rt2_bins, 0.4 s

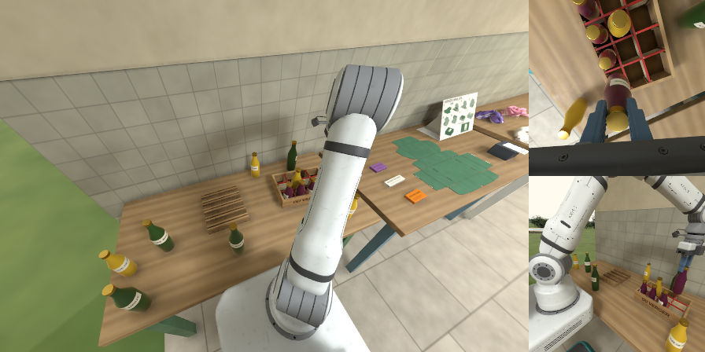R 463 -379 290, 0 1 -100, 91 -40 0, 24. Base. Camera -2 118 769, 65 -27 -71, -39 -92 0

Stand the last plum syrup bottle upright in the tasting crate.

0 120 112 75 128 128 128 222 128 128 128
